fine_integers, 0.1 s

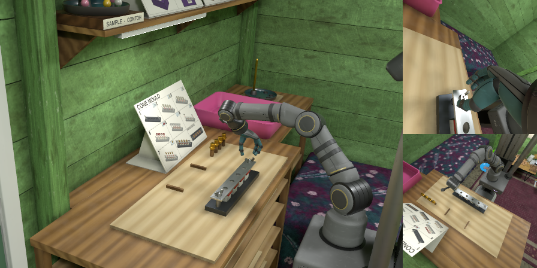R 476 -210 108, 0 0 -100, -72 -69 0, 39, tips 12 13 104, 18 66 105, 1 64 104. Base. Camera 0 1325 854, 37 -84 -39, -90 -43 5
47583,-21000,10835,28866,-12362,-62,3906,1241,1335,10432,1754,6591,10541,83,6411,10374,0,0,0

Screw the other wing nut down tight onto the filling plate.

47384,-20579,11050,30645,-7178,-109,4341,1249,1161,10427,1750,6720,10537,283,6811,10474,-5,5,0
